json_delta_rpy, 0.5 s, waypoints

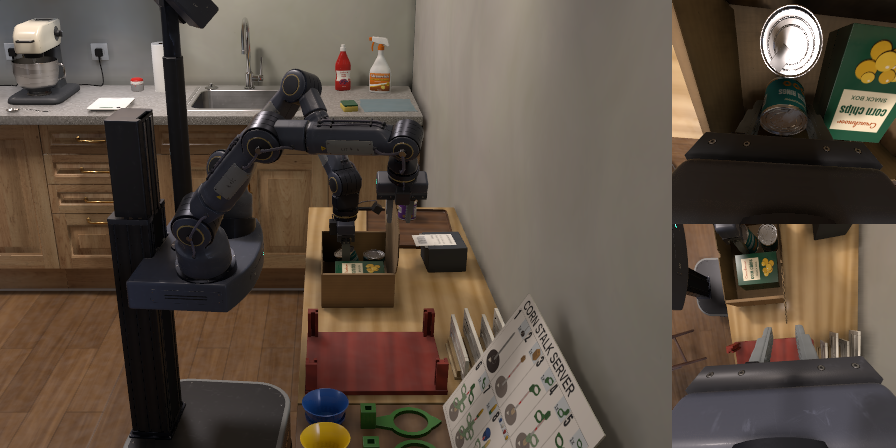R 559 -290 288, -3 37 -93, 100 8 0, 32. L 423 -18 50, 2 1 -100, 9 -100 -1, 57. Base. Camera 528 -1898 938, -6 92 -39, 100 7 0

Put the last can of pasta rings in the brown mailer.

{"right": {"position": {"x": 0.3, "y": 0.0, "z": -0.3}, "rotation": {"roll": -0.1, "pitch": 0.0, "yaw": 0.0}}, "left": {"position": {"x": 2.9, "y": 0.6, "z": -7.2}, "rotation": {"roll": -1.3, "pitch": 12.6, "yaw": -0.1}, "grip": 0.48}, "base": {"forward": 0.1, "left": 0.2, "turn_left": 0.0}}
